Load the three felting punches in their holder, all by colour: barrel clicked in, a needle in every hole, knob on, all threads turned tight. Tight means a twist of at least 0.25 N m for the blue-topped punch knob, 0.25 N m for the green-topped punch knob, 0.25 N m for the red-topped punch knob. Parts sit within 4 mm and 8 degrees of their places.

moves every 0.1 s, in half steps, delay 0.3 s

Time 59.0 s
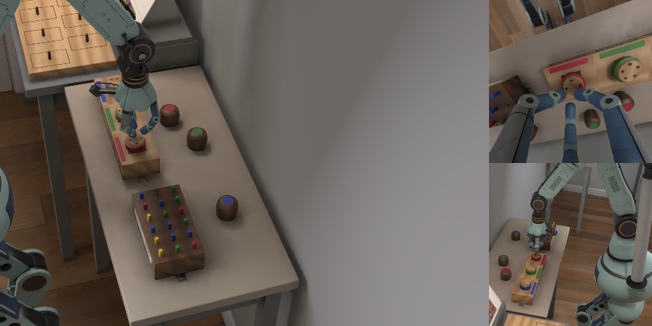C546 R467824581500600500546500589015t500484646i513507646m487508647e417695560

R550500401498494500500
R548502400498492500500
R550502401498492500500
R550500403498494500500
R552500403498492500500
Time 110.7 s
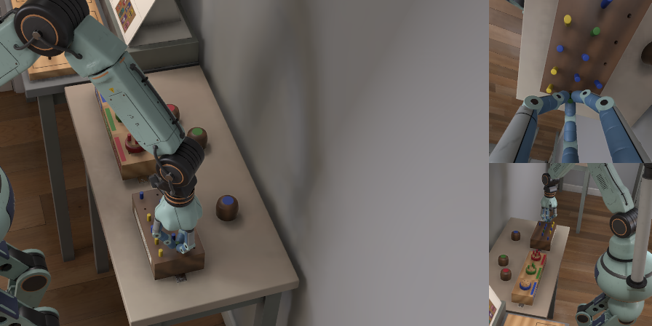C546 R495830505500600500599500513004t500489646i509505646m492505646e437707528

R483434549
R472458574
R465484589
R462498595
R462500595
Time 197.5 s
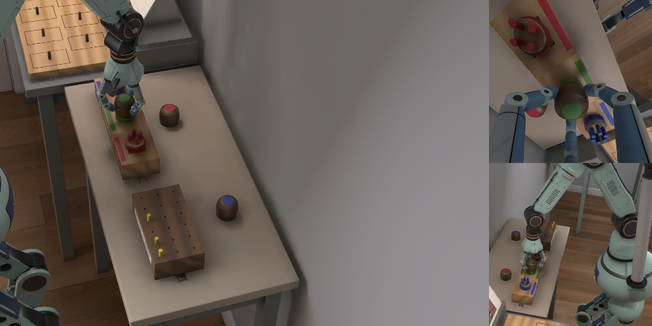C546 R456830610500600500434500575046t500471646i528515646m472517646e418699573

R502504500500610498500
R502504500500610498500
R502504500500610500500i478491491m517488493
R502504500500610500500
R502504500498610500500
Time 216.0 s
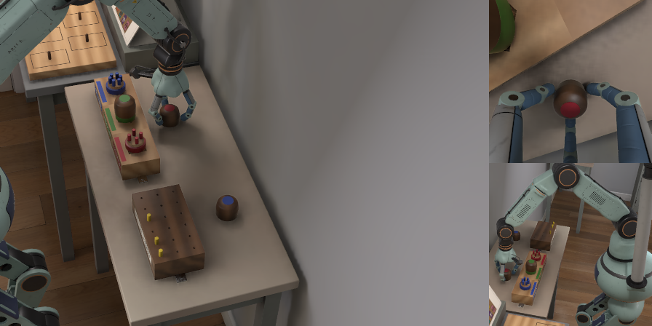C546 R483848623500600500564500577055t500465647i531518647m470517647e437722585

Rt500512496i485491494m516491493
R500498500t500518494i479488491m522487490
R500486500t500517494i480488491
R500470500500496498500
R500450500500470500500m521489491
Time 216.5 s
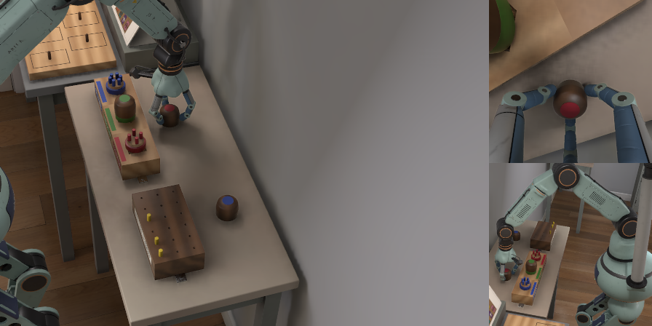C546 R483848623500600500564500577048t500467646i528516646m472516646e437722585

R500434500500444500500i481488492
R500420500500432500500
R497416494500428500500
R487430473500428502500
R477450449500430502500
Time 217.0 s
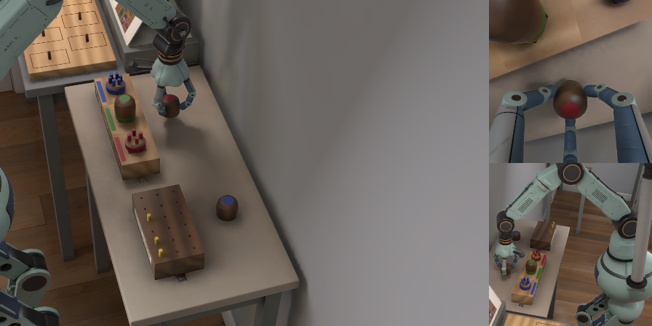C546 R483837623500600500546500589047t500468646i527516646m473515646e433716583

R469472432500430502500
R464492422500430500500
R462502418500428500500
R462502420498430502500
R462500420498430502500
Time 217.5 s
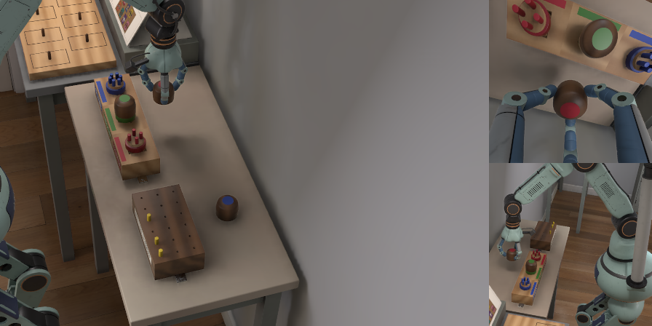C546 R478821613500600501481499598047t500468646i527516646m473515646e424703573

R464500424500428500500
R470500439500428500500
R478500456498434500500
R490500477498460500500
R497500494498484502500
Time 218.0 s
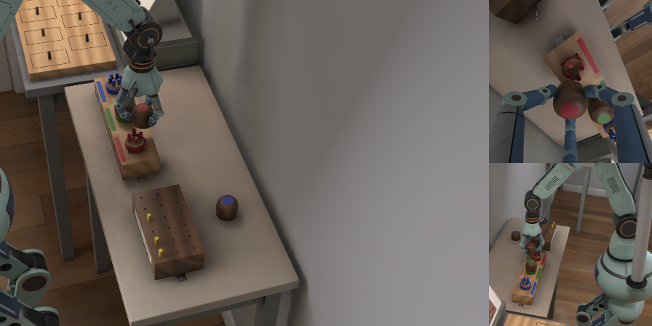C546 R468822591501600501424500565047t500468646i527516646m473515646e417695562

hold
hold
R500506500500502500500
R500512500
R500518500
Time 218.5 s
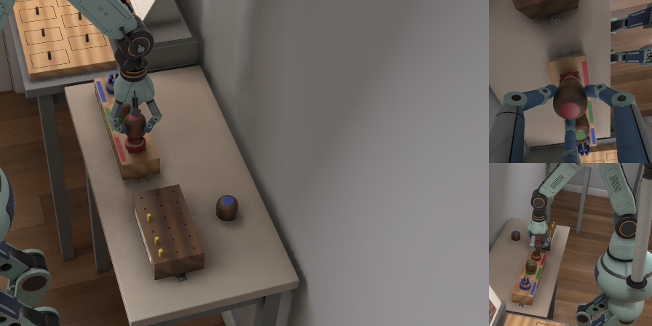C546 R465822585500600500407500537047t500468646i527516646m473515646e414693560

R498524500
R498524500
R500522500
R500518500
R500516500
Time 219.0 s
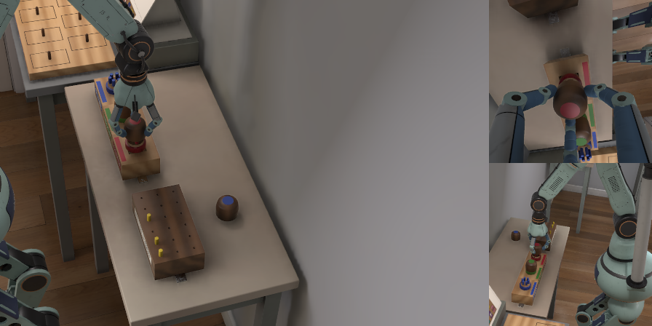C546 R465825585500600500407500538047t500468646i527516646m473515646e417695561

hold
R500504500
hold
hold
R500506500500544500500
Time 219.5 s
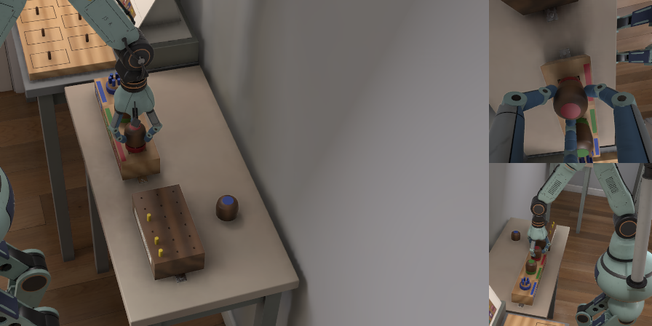C546 R465829585500600500407500538047t500469646i527516646m473516646e420697562

R500506500500588500500
R498506500500606500500i481487492m519487492
R498506500500608500500
R498506500500608500500
R498506500500608500500
R498506500500608500500
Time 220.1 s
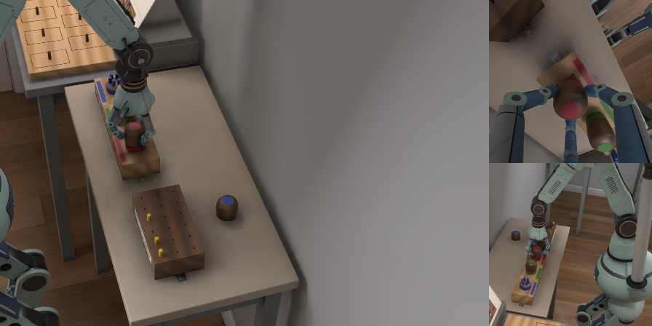C546 R465830585500600500438500579047t500468646i527516646m473516646e420697562

R498506500500608500500
R498506500500608500500
R496506500500608500500
R496506500500608500500
R496506502500608500500
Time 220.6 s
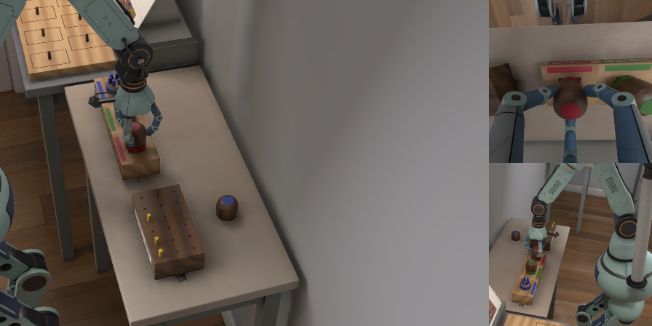C546 R465830585501600500532500595047t500468646i527516646m473515646e420697562

R496506502500608500500
R496506502500608500500
R498506502500606500500
R498506502500608500500
R498506502500608500500
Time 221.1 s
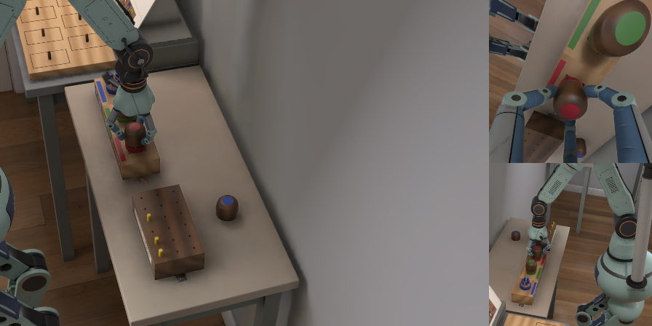C546 R465830585501600500597500523047t500469646i527517646m472516646e420697562

R498506502500608500500
R498506504500608500500
R498506504500608500500
R498506504500608500500
R500506502500606500500
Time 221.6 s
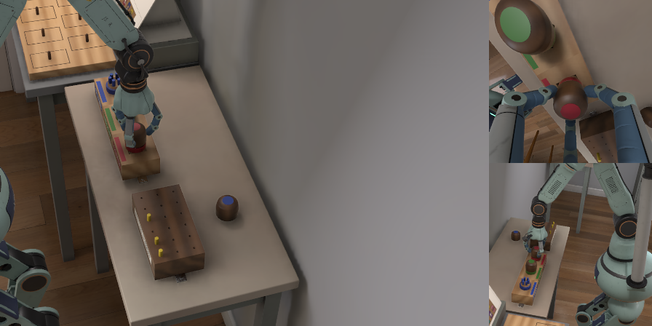C546 R465830585500600500572500431047t500469646i527517646m473516646e420697562

R500506502500606500500
R500506502500608500500
R500506502500608500500
R500506502500602500500
R500506502500564500500
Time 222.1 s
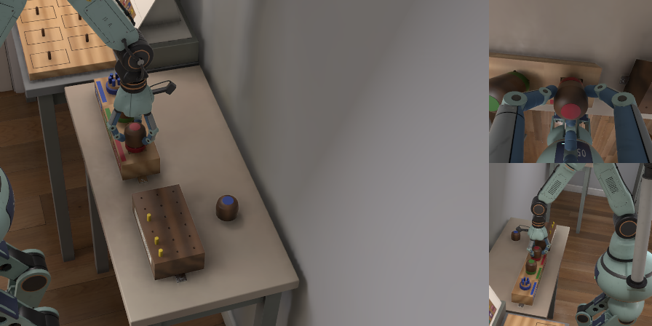C546 R465830585500600500481500402047t500469646i527517646m473516646e420697562

hold
hold
hold
Rt500508498i490493497m510493497
Rt500499500i499500500m501500500
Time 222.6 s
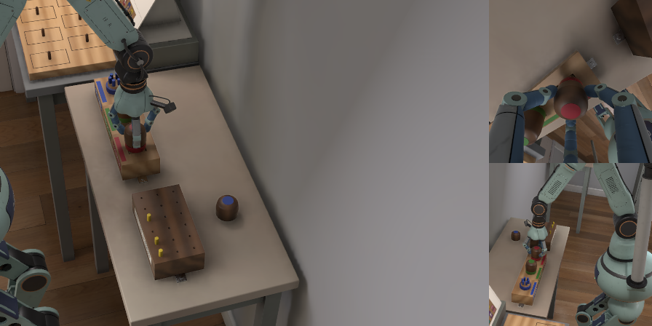C546 R465830585501600501424501436047t500469646i527517646m473516646e420697562

Rt500498500i502501500m498501500
Rt500496500i503502500m496502500
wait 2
Ri501500500m498501500
Rt500499500i501500500
R500500500500476500500t500498500i501500500
R500498500500432500500i501500500m499500500
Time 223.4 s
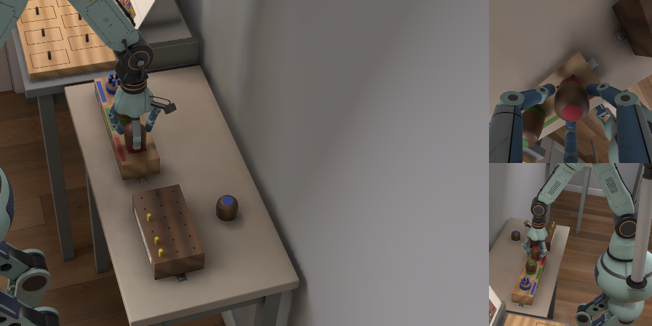C546 R465831585501600501424501436056t500464646i531519646m469519646e420697562

R500498500500402502500
R500498500500392502500
R500498500500390500500
R498498502500390500500
R498498500500390500500
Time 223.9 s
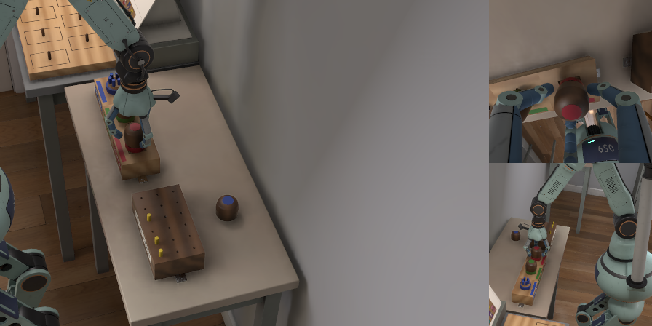C546 R465830585500600500468500405059t500462646i532519646m468519646e420697562

R500498500502390500500
R500500500502390500500
R498500500500390500500
R498500498500390500500
R500500498500390502500
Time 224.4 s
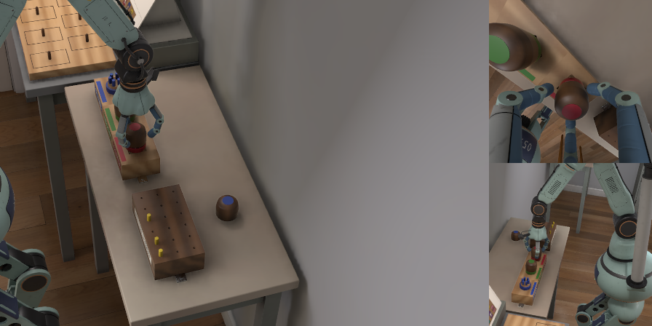C546 R465830585500600500565500424059t500462646i532519646m468519646e420697562

R500500500500392502500
R500500500500390500500
R500500500500390500500
R500500498500390500500
R502500498500390500500
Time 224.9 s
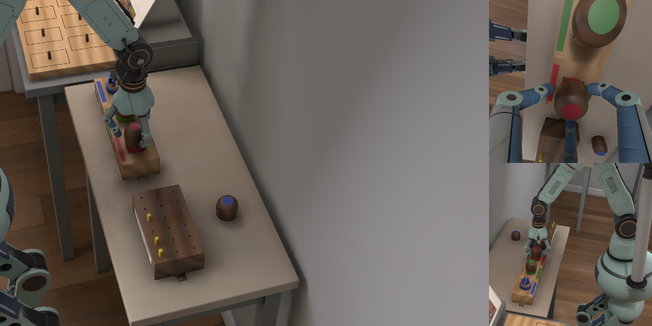C546 R465830585500600500599500516059t500462646i532519646m468519646e420697562

R502500500500390502500
R500500500500390502500
R500502500500390500500
R502500500502390500500
R502500500500390500500
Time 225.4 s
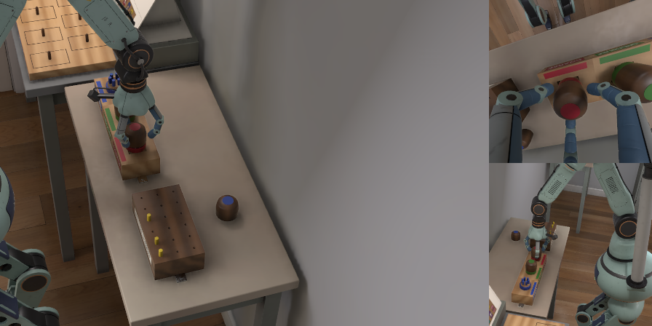C546 R465830585500600500536500593059t500462646i532519646m468519646e420697562

R500500500500390500500
R500500500500390500500
R500500500500390500500
R500500500500390500500
R500500502500392502500
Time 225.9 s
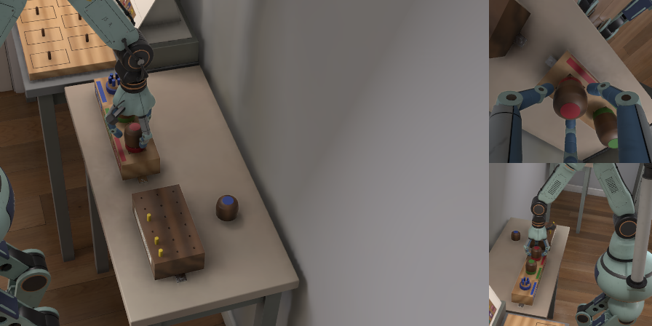C546 R465830585500600500438500578059t500462646i532519646m468519646e420697562

R500500502500392502500
R500500500500416500500
R500500500500460500500
R500500500500490500500
hold
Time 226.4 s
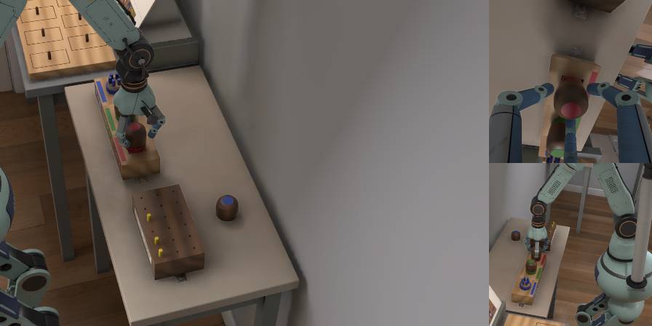C546 R465830585500600500401500489059t500462646i532519646m468519646e420697562

hold
Rt500504500i496498500m504497500
hold
Ri496498500
Rt500504500i499499500m504498500
Rt500503501i501500500m504498500
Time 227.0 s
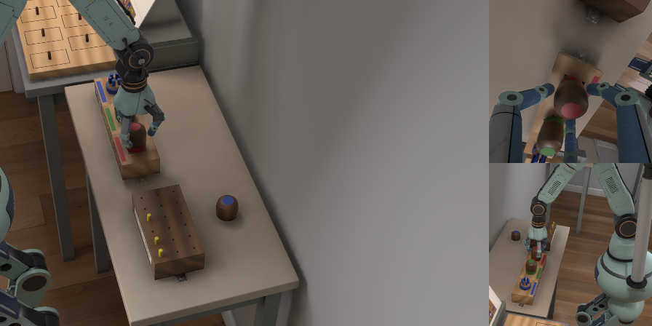C546 R465830585500600500402500479055t500464646i531518646m469518646e420697562

Rt500499501i499500500m501500500
Rt500505498i491495497m508496497
Rt500511496i483490494m515491494
Rt500516494i478487491m521488491
hold
R502500500500524500500i480489492
R502500500500568500500
R500502500500598498500
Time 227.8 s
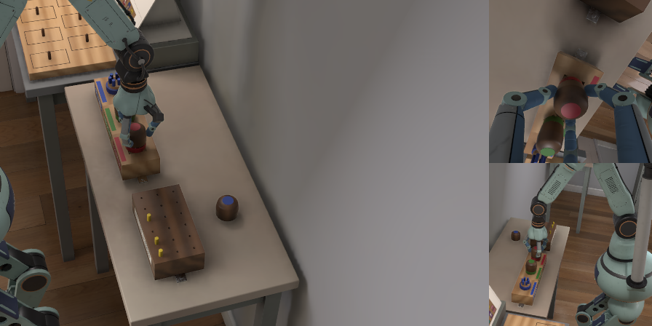C546 R465830585500600500402500479046t500469646i528516646m474515646e420697562

R500502500500608498500
R500502500500612500500
R500504500500610500500
R498504500500610500500
R498504500500610500500
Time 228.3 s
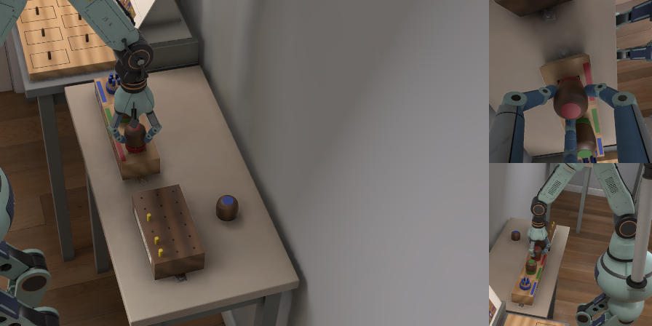C546 R465830585500600500414500551046t500469646i528516646m474515646e420697562

R498504500498610500500
R496504500498610500500
R496504500500610500500
R496504500500610500500
R496504500500610500500
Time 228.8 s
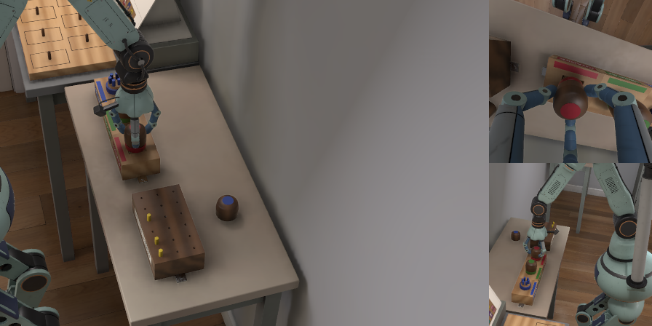C546 R465830585501600500500500600046t500468646i528516646m473515646e420697562

R496504502500610500500
R496504502500612502500
R496504502500610502500
R496504502500610500500
R498504504500610500500
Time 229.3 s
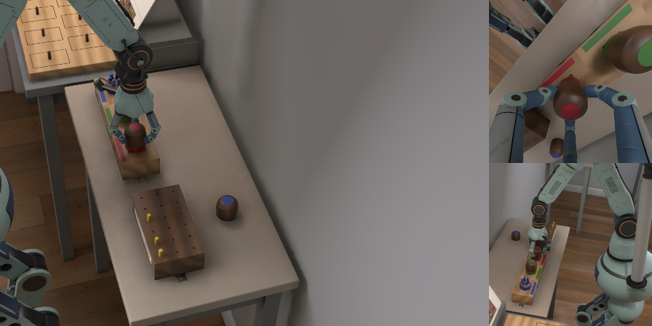C546 R465830585501600500586499551046t500469646i527516646m473515646e420697562

R498504504500610500500i482487492m521490491
R498504504500612500500
R498504504500610500500
R500504504500610502500
R500504504500610500500
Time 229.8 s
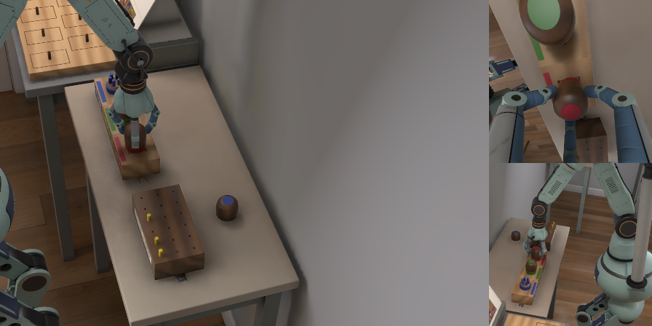C546 R465830585501600500588499452046t500469646i527517646m473515646e420697562

R500504504500610500500
R500504504500610500500
R502504502500610500500
R502502502500612500500
R502502502500612500500
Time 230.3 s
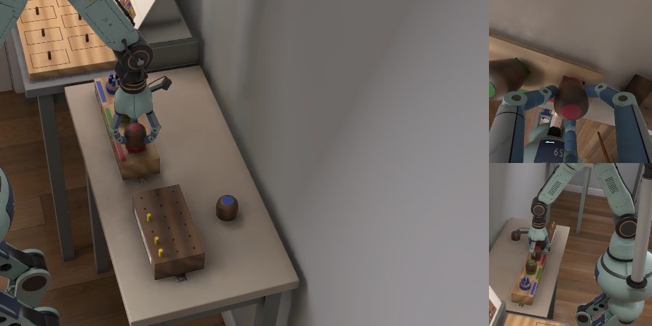C546 R465831585500600500503500400046t500470645i528517646m474516646e420697562

R502504502500584500500
R500502502500542500500
hold
hold
Rt500510497i484491494m515491494
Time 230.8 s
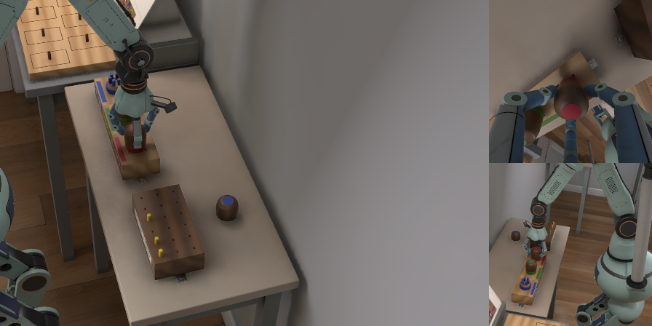C546 R465831585500600500424500435046t500469646i528516646m474516646e420697563

Rt500503499i494497499m505497499
Rt500499500i501500500m499500500
Rt500497500i502501500m497502500
Rt500496500i503501500m497502500
Rt500497500i502501500
Rt500499500
Rt500499500m498501500
R500500500500492500500t500499500m498501500
R500500500500454500500t500498500m498500500
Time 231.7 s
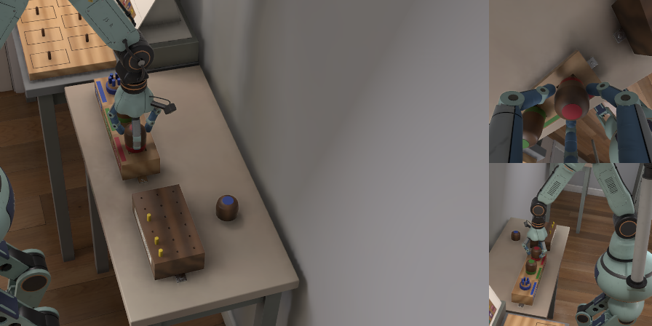C546 R465831585500600500423500436055t500465646i532518646m470518646e420697563

R500498500500414500500t500498501
R500498500500394500500m499500501
R500498500500388500500i501501500
R500500500502390500500m499500500
R498500500502390502500
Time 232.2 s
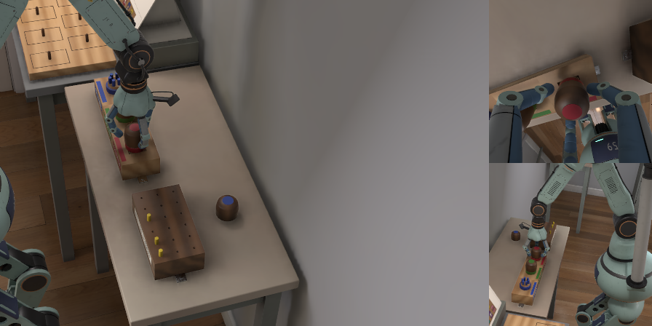C546 R465831585500600500457500410058t500462646i532518646m468518646e420697563

R498500500500388500500
R500500500500388500500
R500500500500390500500
R500500498500390500500
R498500498500390502500
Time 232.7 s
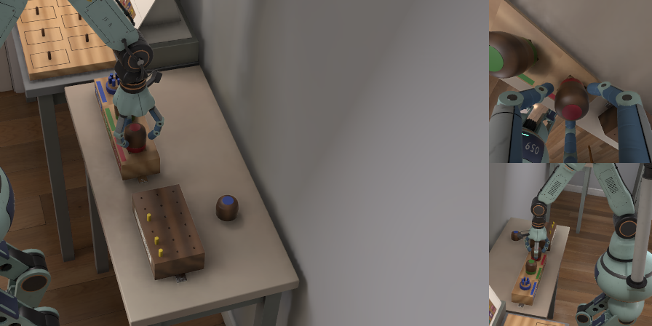C546 R465830585501600500556500417059t500462647i533519646m467519646e420697562

R498500498500388502500
R500500500500390500500
R500500500500390500500
R500500500500388502500
R502500500500388502500
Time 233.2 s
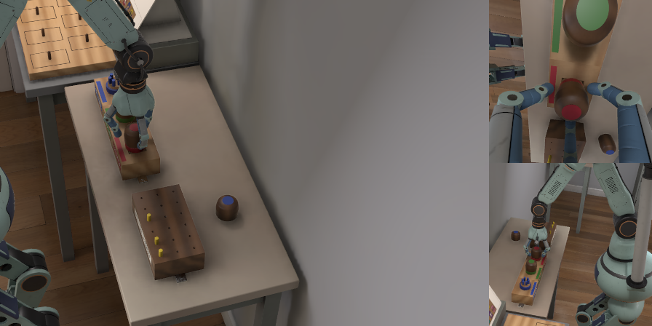C546 R465830585500600500600500507059t500462647i533519646m467519646e420697562

R502500498502388500500
R500500498502390500500
R500500500500390500500
R502500500500388500500
R502500500500388500500
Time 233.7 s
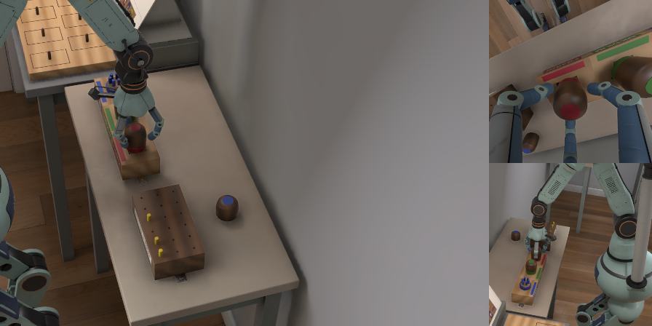C546 R465830585500600500545499589059t500462647i533519646m467519646e420697562

R500500500500392500500
R500500500500390500500
R500500500500390500500
R500500502500390500500
R500500502500388500500
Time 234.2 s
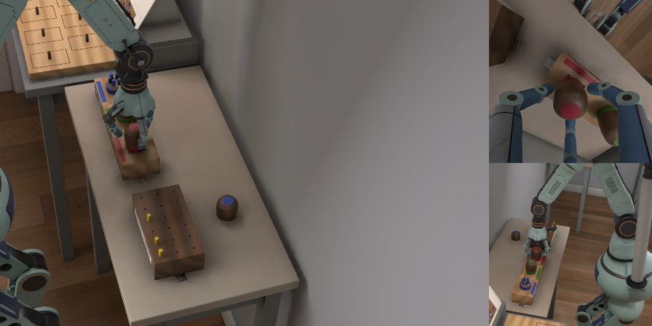C546 R465830585500600500446500584059t500462647i533519646m467519646e420697562

R500500500500388500500
R500500500500396500500
R500500500500436500500
R500500500500478500500
hold
